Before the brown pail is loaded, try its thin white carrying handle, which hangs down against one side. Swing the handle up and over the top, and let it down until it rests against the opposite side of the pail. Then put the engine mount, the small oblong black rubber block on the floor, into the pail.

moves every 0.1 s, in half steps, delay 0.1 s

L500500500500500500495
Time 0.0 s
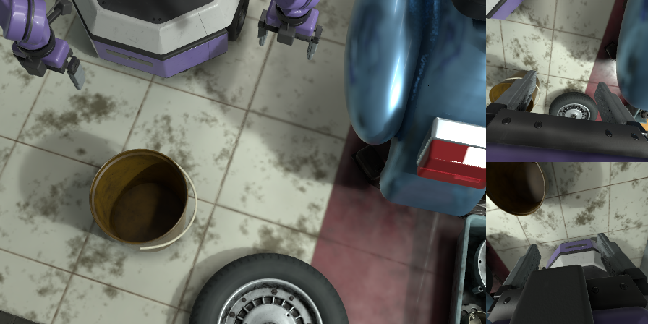C571 R408794396500600500405500531094e360742465 L527795415500600500595500469094e476711475

R491500503 L494510496499498503500
R477500508 L483526489498494505489
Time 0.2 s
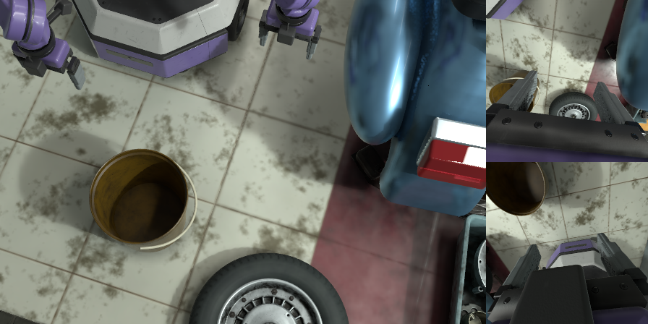C571 R408794396500600500405500531094e360742465 L527795415500600500595500469089e476711475

R455500516 L467554478494486508500
R436500522 L450580464490476514490
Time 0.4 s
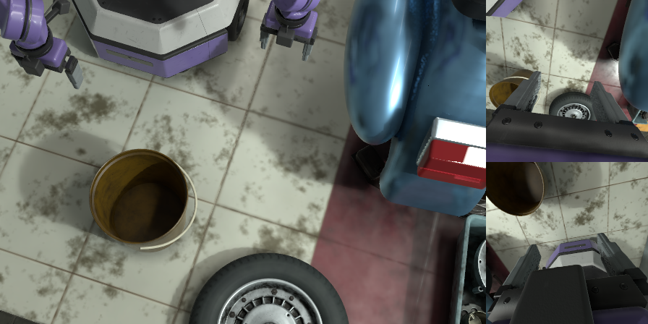C571 R406794397500600500405500531094e359742466 L526798414499600499595501470080e477711474

R430500524 L438600456488470519500
R438500522 L432610449487464524491e526506440
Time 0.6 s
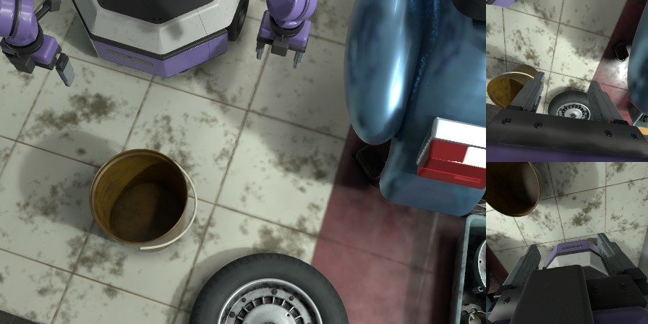C571 R401794399500600500405500531094e355742468 L522804411495600496597504477070e477712472

R457500515 L430612450486462528500e537508434
L430610450487460530491
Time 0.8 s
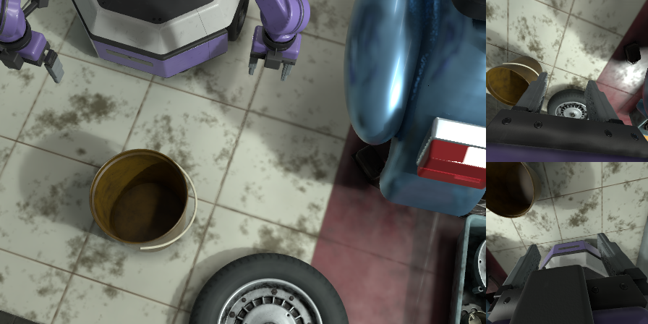C571 R396794400500600500405500531094e351742470 L517813406489599492599510486061e479712467

L431608452488458532500
L433604453490458531491
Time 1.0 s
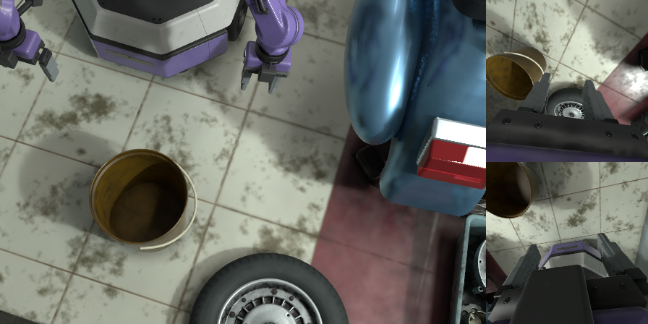C571 R394794401500600500405500531094e349741472 L511822402482598487598518496052e482713462

L433602453492460532500e585526422
L435600453493462534491e597536418
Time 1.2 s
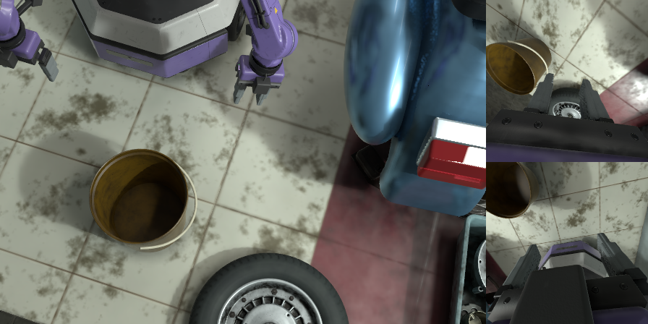C571 R394794401500600500405500531094e349741472 L506831398475595482596526507043e488714456

L436598455493462534500e609548416
L438598454495462535491e622562418
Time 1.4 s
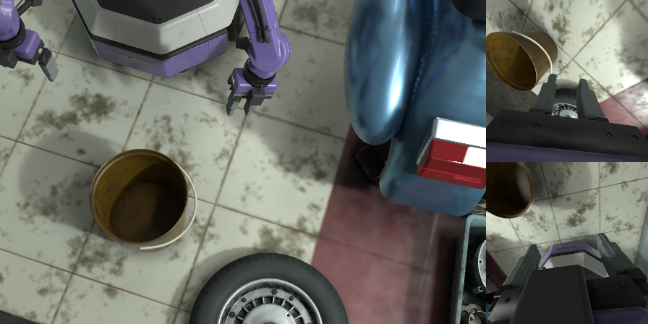C571 R394794401500600500405500531094e349741472 L500839394469592478592535516034e495717449

L436600455495462535500e631580419
L435602453498464537495e628602422
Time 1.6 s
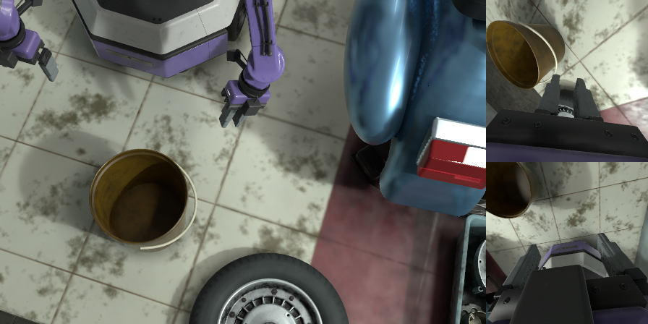C571 R394794401500600500405500531094e349741472 L495847391462589473586544525025e504721442

L432606451499464539500e611620424
L432606449501466540500
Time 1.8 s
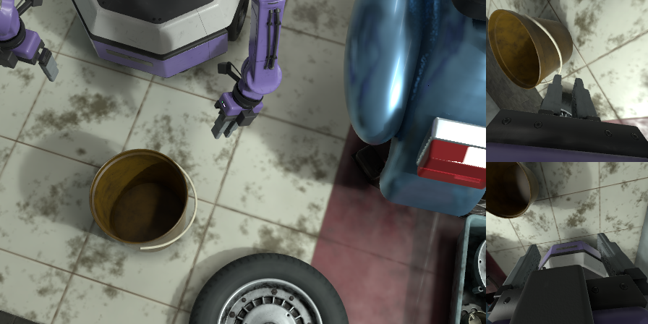C571 R394794401500600500405500531094e349741472 L490855387457584469579553532020e514728436

L434608449500466538500
L436606448502470535500
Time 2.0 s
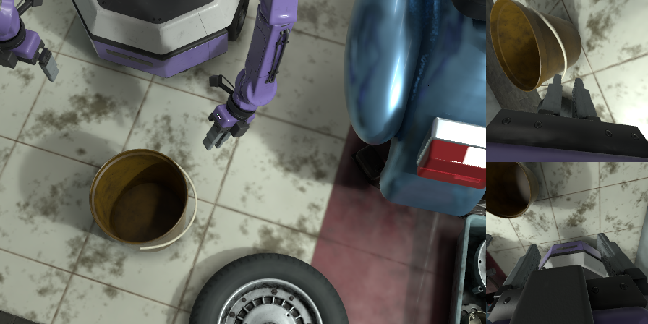C571 R394794401500600500405500531094e349742472 L484864383451579465569560539020e522739430

L444594454500474532500
L455576463500482523500
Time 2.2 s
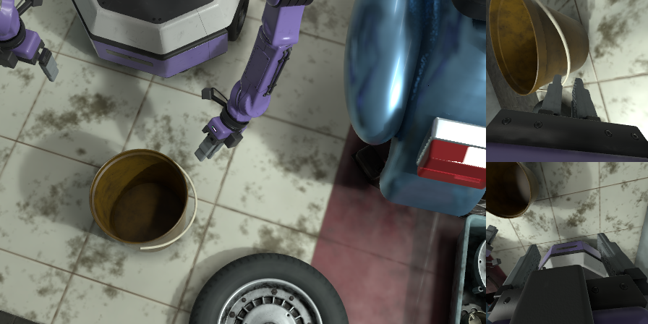C571 R394794401500600500405500531094e349742472 L479873379446575461560566545020e525750424

L473550476499488515500
L485526486
